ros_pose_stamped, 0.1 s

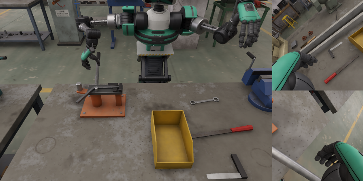R 326 -422 134, -23 31 -92, 5 -94 -33, 50, tips 15 15 124, 21 80 126, 4 80 125, -12 81 122, -27 82 109. L 573 263 414, 0 -1 -100, -100 0 0, 96, tips 15 12 123, 21 -106 124, 4 -106 125, -13 -107 122, -28 -104 102. Camera 1269 -169 707, -77 1 -64, 1 100 0
right_pose: {position: {x: 0.3264, y: -0.4217, z: 0.1343}, orientation: {x: -0.979, y: -0.045, z: 0.111, w: 0.164}}
right_gripper: {position: 0.0501}
right_thumb: {thumb_x: 0.0147, thumb_y: 0.0147, thumb_z: 0.1244}
right_index: {index_x: 0.0210, index_y: 0.0799, index_z: 0.1257}
right_middle: {middle_x: 0.0042, middle_y: 0.0796, middle_z: 0.1251}
right_ring: {ring_x: -0.0124, ring_y: 0.0810, ring_z: 0.1216}
right_little: {little_x: -0.0273, little_y: 0.0823, little_z: 0.1092}
left_pose: {position: {x: 0.5729, y: 0.2634, z: 0.4136}, orientation: {x: 0.708, y: -0.706, z: 0.002, w: 0.002}}
left_gripper: {position: 0.0960}
left_thumb: {thumb_x: 0.0151, thumb_y: 0.0120, thumb_z: 0.1231}
left_index: {index_x: 0.0211, index_y: -0.1057, index_z: 0.1242}
left_middle: {middle_x: 0.0040, middle_y: -0.1062, middle_z: 0.1253}
left_ring: {ring_x: -0.0125, ring_y: -0.1069, ring_z: 0.1215}
left_little: {little_x: -0.0281, little_y: -0.1044, little_z: 0.1022}

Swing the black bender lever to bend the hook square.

right_pose: {position: {x: 0.2775, y: -0.4276, z: 0.1185}, orientation: {x: -0.968, y: -0.092, z: 0.134, w: 0.189}}
right_gripper: {position: 0.0500}
right_thumb: {thumb_x: 0.0147, thumb_y: 0.0157, thumb_z: 0.1243}
right_index: {index_x: 0.0210, index_y: 0.0789, index_z: 0.1257}
right_middle: {middle_x: 0.0042, middle_y: 0.0799, middle_z: 0.1250}
right_ring: {ring_x: -0.0124, ring_y: 0.0770, ring_z: 0.1216}
right_little: {little_x: -0.0273, little_y: 0.0783, little_z: 0.1092}
left_pose: {position: {x: 0.5731, y: 0.2638, z: 0.4136}, orientation: {x: 0.708, y: -0.706, z: 0.002, w: 0.001}}
